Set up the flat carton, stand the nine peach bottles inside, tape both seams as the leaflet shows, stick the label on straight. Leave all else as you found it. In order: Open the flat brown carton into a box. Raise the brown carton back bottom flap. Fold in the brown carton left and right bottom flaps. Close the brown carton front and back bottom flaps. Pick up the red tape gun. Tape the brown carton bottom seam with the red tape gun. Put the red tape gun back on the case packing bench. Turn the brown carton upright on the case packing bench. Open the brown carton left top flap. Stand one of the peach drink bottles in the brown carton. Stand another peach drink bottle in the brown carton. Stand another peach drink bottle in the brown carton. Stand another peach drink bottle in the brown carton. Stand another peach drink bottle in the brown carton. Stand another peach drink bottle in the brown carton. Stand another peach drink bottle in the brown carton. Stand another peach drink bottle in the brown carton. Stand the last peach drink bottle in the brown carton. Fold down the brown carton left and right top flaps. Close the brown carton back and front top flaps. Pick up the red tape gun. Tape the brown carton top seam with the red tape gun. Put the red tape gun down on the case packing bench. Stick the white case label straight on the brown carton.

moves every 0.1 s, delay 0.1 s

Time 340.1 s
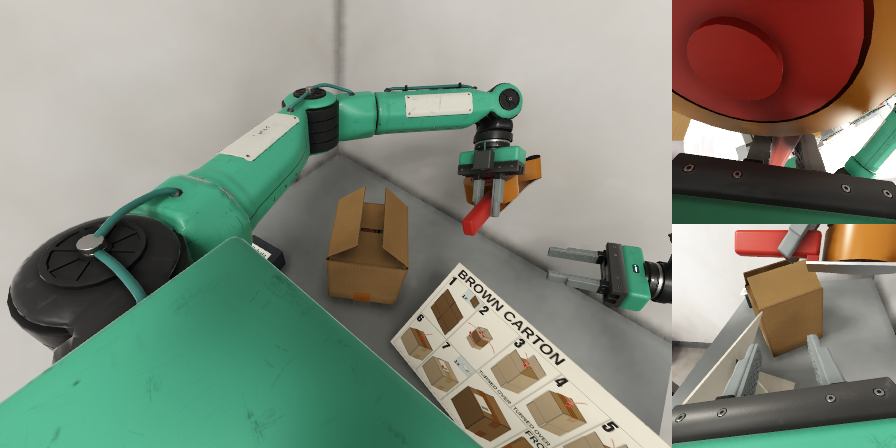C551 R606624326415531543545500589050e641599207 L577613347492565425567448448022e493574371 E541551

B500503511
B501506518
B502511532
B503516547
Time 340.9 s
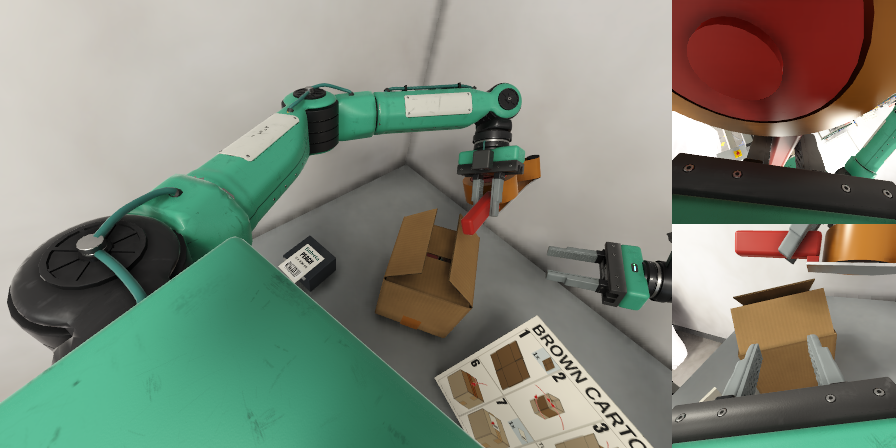C551 R606624326415531543545500589050e641599204 L577613348492565425567448448022e494574370 E541551

B503517554
B502514542
B501509527
B501504512
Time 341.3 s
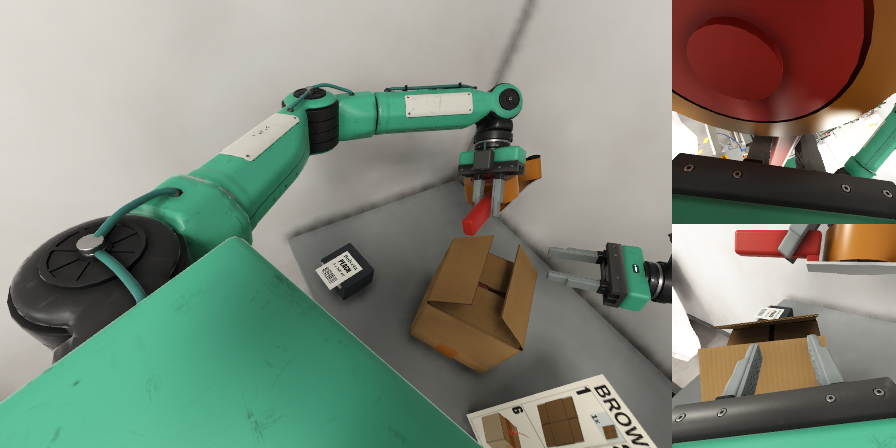C551 R606624326415531543545500589050e641599207 L577613347492565425567448448022e492574370 E541551

hold
hold
hold
hold
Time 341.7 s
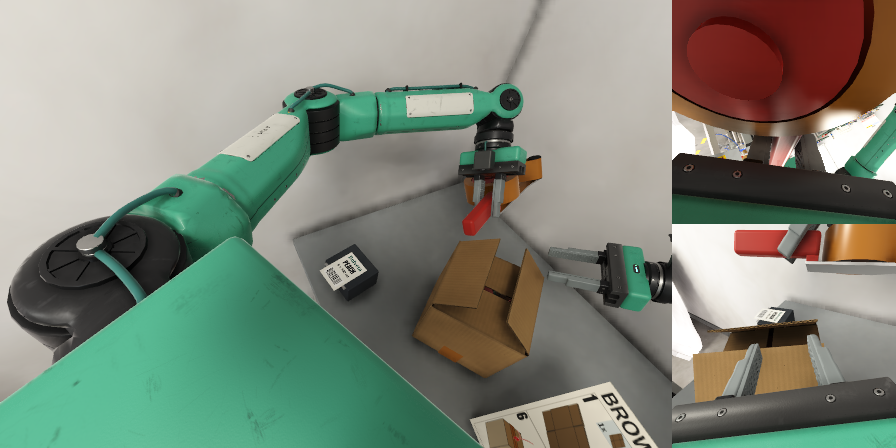C551 R606624327415531543545500589050e640599210 L577613348491565425567448447022e489574372 E541551

hold
hold
hold
hold
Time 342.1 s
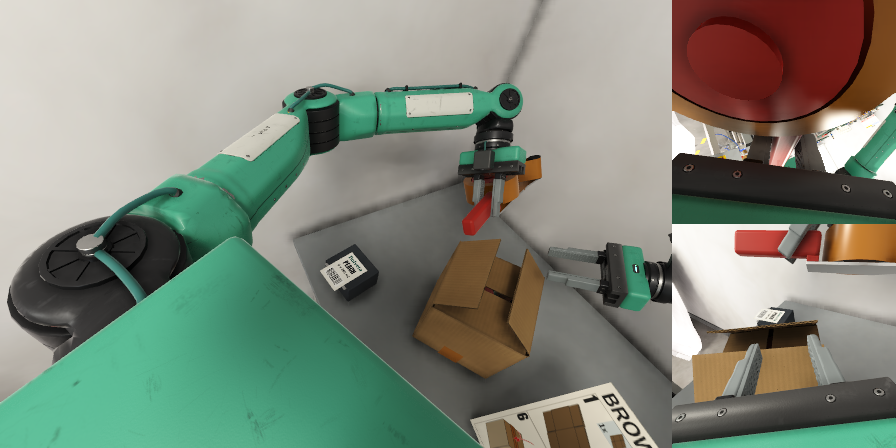C551 R606624326415531543545500589050e640599210 L577613348491565425567448447022e490574371 E541551

L499498499 E490502
E466506
E432512
E402517
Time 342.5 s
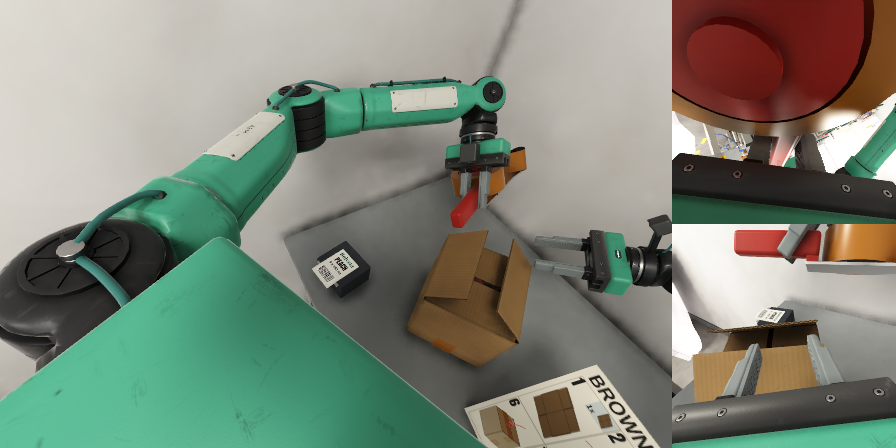C552 R598624335412531536538500592050e642599221 L568613353497565424571448453022e479574370 E537552

E385521
E384521
E402518
E434512
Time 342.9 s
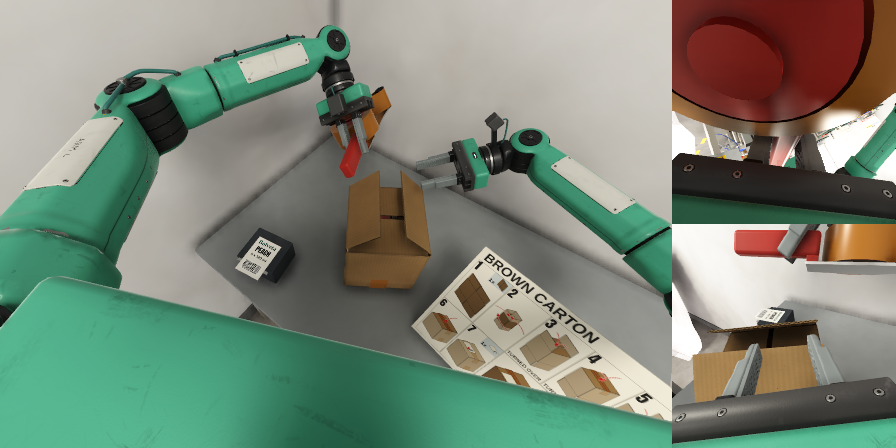C557 R541623369405531492491500600050e632598289 L506612372533565432585448491022e419572346 E509556

hold
hold
hold
hold
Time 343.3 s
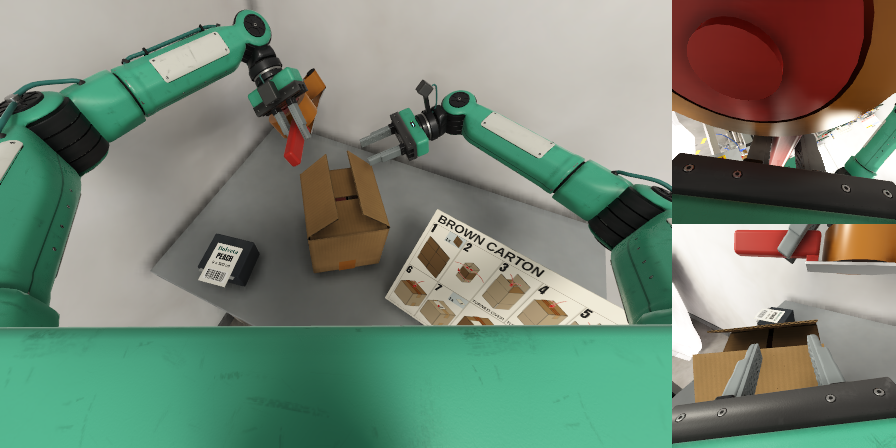C559 R518622374408531476475500597050e621597310 L483611371544565438585448505022e402572331 E500558

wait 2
R473495495500501500500 L499473498
R447491491e476503516 L500449496500499499500
R436490489500501500500e470502519 L504446488496493493500
R442491490500502500500e470502518 L507459482492487488500
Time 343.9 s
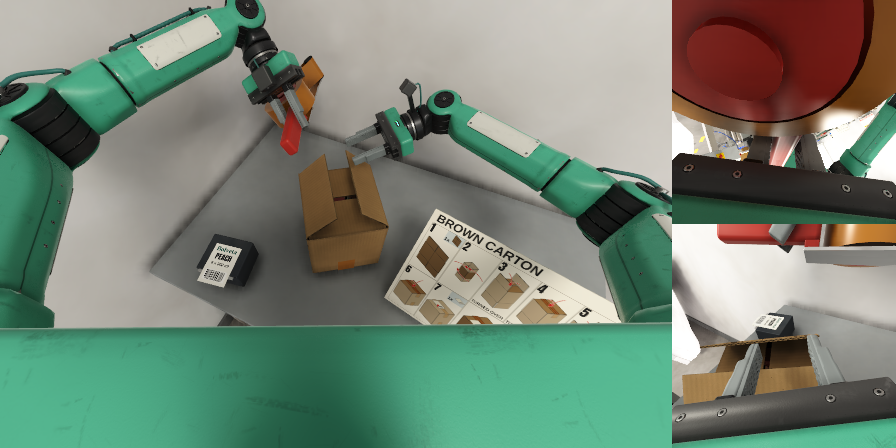C559 R506621373408531476475500597050e616598313 L482600370545565438585448506022e400567330 E500558

R463494494 L505476487493490491500
L502490495
L503498499500500499500
R504499499
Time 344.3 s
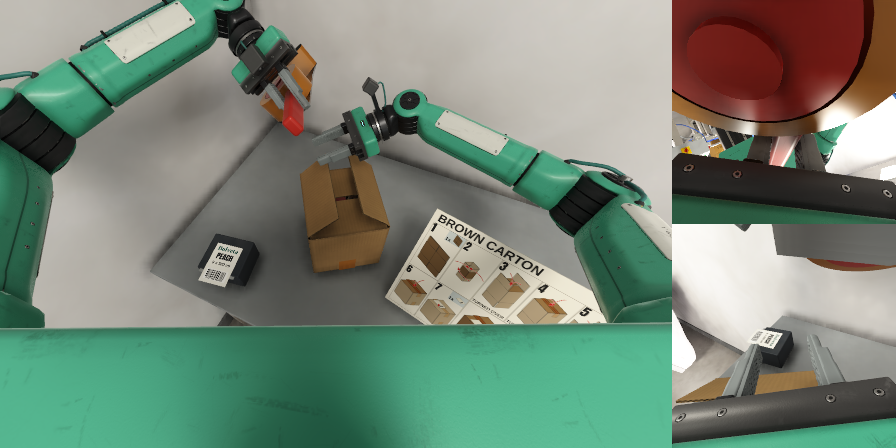C559 R491619371408531478477500597050e610599318 L486589366559553439576439522022e394569327 E500558

hold
Re500492504
Re502484507
R499499499e501482508
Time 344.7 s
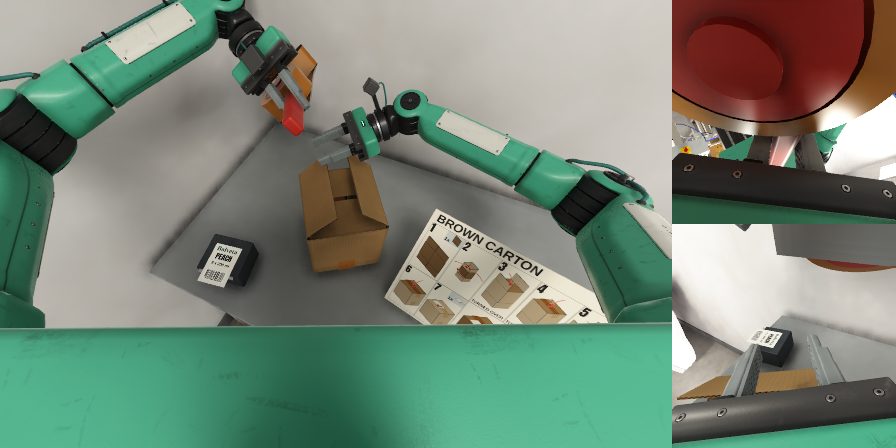C559 R491619371407531478477500597050e610597318 L485589366559552439576439522022e393569327 E500558

R500499499e500485507
Re499492504
hold
hold
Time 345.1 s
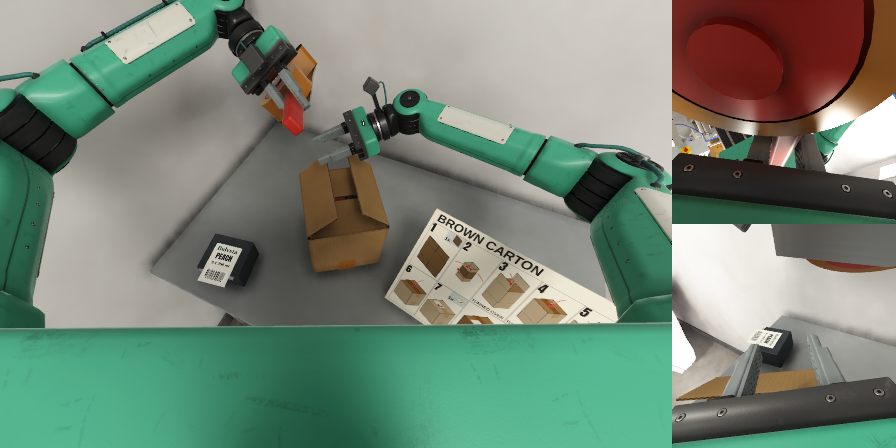C559 R491619371407531478477500597050e611591321 L485589366559552439576439522022e394569327 E500558

R501517498501500500500
R502534499
R506536500e492518496
R510530500e496512496
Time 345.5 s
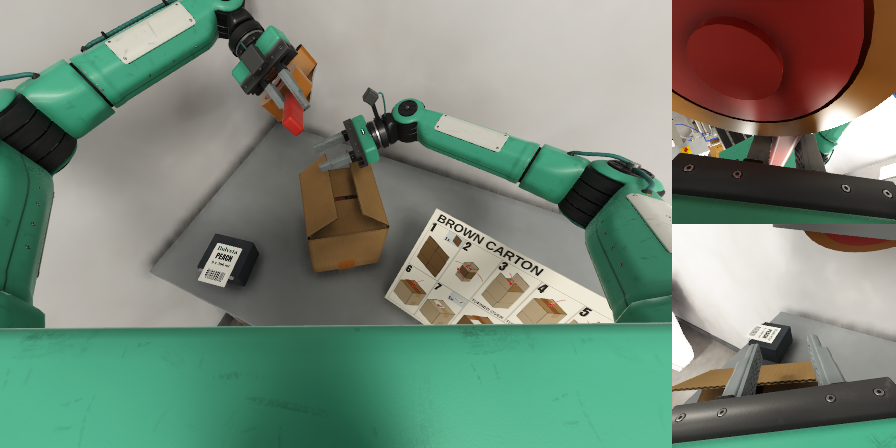C559 R491626371407531478477500597050e610595320 L485589366559553439576439522022e394569327 E500558

R512527500
R511526500
R515529501
R516525502
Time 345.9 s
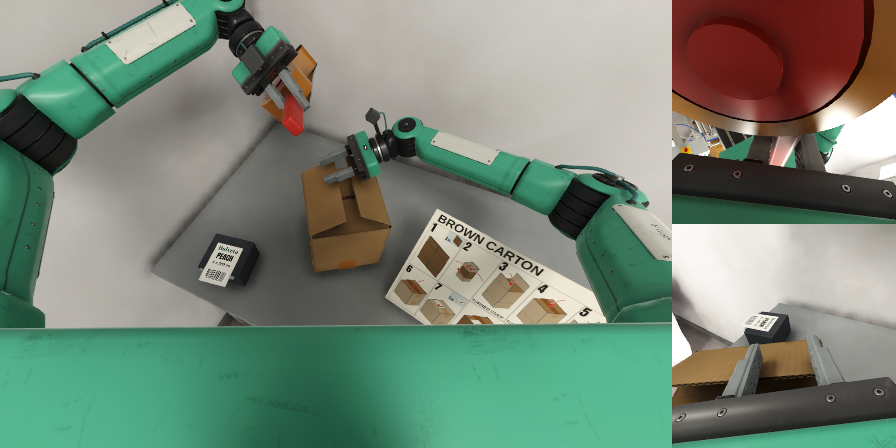C559 R495638372408531478477500597050e610600318 L486589366560552439576439522022e394569328 E500558

R511518501e494515495
R506514499e493514496
R503509499e494508498
Re496504500
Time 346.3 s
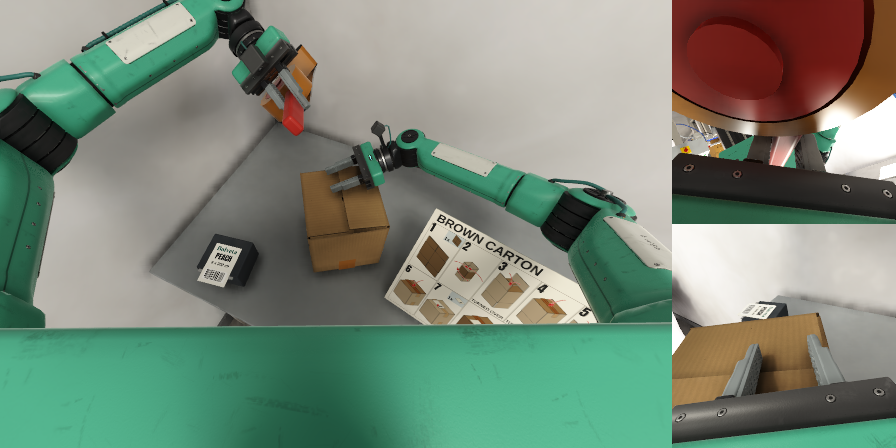C559 R497645372407530478477500597050e607606315 L485589366559553439576439522022e393569327 E500558

hold
hold
R505505499
R507504499
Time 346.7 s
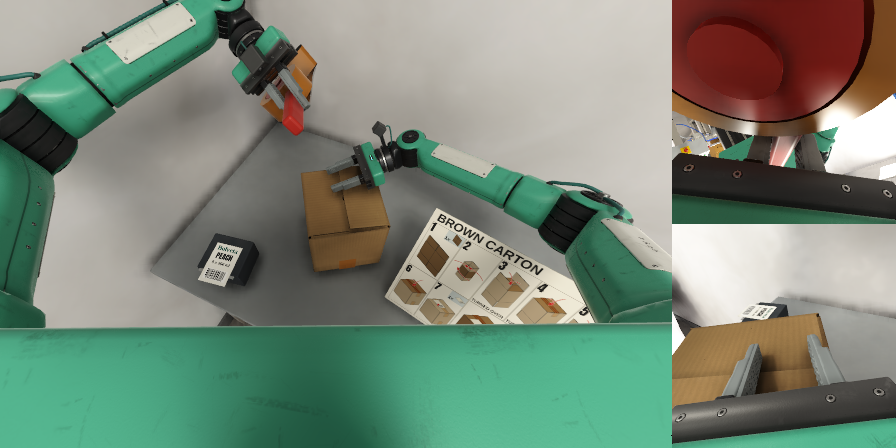C559 R498645373407529478477500597051e607606315 L485589366559552439576439522022e394569328 E500558

R510505500 L500498499
R511507500
R510508500
hold
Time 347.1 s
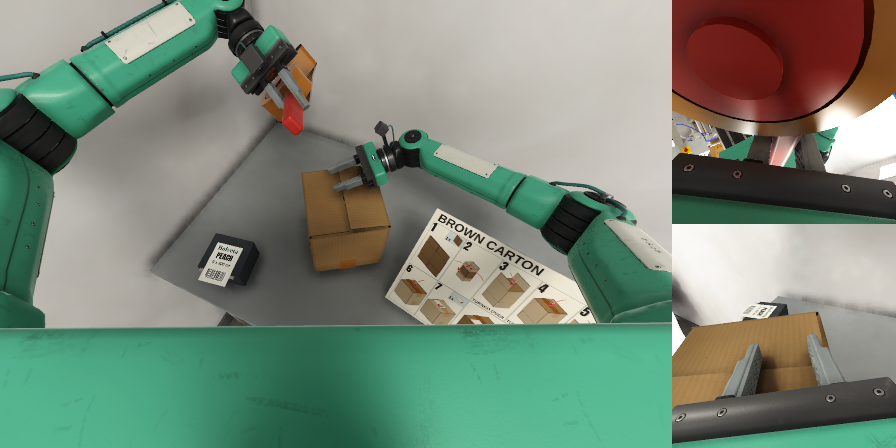C559 R499645373407529478477500597050e609606315 L485589366560552439576439522022e394569328 E500558

hold
hold
L516501478496494494500e487513491
L530503455491487488500e474529480
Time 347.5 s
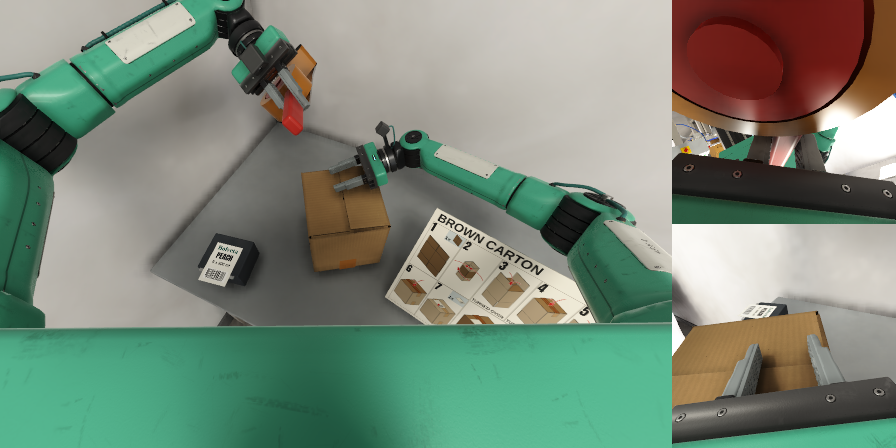C559 R499645373407528478477500597050e609607314 L486589365561551440575438523022e394569328 E500558

L533504446488485485500e471535474
L533502447487486485500
L533503448487487485500e485549471
L533503449487487485500e491554469
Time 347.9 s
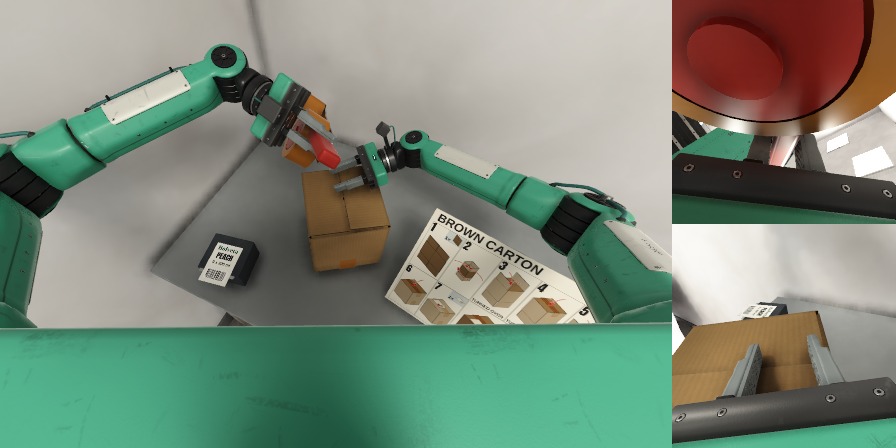C559 R500645373407528478478500597050e609607315 L501592342581525447553431549022e383583318 E500558

L532503449486487484500e497558465
L532503449486488484500
L531504449486488484500
L530504450486489484500
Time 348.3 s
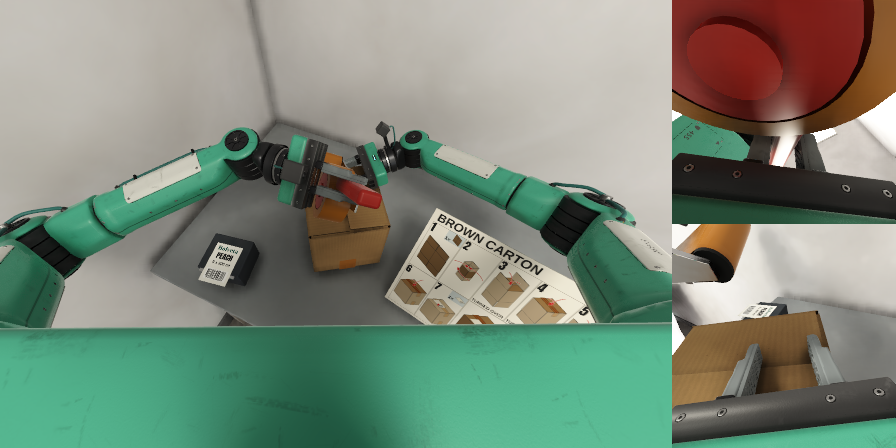C559 R500645373407528478477500597050e609607315 L515594320592494462525434571022e381607303 E500558

L527507451486490484500
L521513455486490484500
L503523471487491485500
L485531487489492486500e510537421
